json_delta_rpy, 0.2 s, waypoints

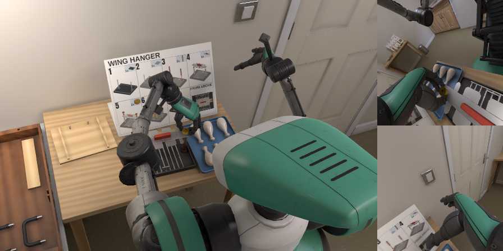R 596 -273 339, 66 40 -64, 51 -86 0, 96, tips 15 -12 123, 21 106 124, 4 106 125, -13 107 122, -28 104 102. L 525 -41 129, 1 -1 -100, 56 83 0, 17, tips 15 -30 124, 23 -65 126, 6 -59 124, -10 -43 56, -22 -42 51. Base. Camera -262 342 1166, 59 -29 -76, -36 -93 8

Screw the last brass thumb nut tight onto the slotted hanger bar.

{"right": {"position": {"x": -1.0, "y": 1.2, "z": 0.9}, "rotation": {"roll": -0.1, "pitch": 0.0, "yaw": 0.0}, "index": {"index_x": 0.0, "index_y": -0.1, "index_z": 0.0}, "ring": {"ring_x": 0.0, "ring_y": -0.1, "ring_z": 0.0}}, "left": {"position": {"x": -3.4, "y": 0.7, "z": -0.4}, "rotation": {"roll": 0.2, "pitch": 0.5, "yaw": -0.3}, "grip": 0.01, "thumb": {"thumb_x": 2.0, "thumb_y": -13.0, "thumb_z": -4.0}, "index": {"index_x": -1.0, "index_y": 10.0, "index_z": -3.0}, "middle": {"middle_x": 0.0, "middle_y": 2.0, "middle_z": -1.0}, "ring": {"ring_x": -0.2, "ring_y": 0.6, "ring_z": -0.5}, "little": {"little_x": 0.3, "little_y": 0.0, "little_z": 0.1}}, "base": {"forward": -0.2, "left": 0.0, "turn_left": 0.0}}
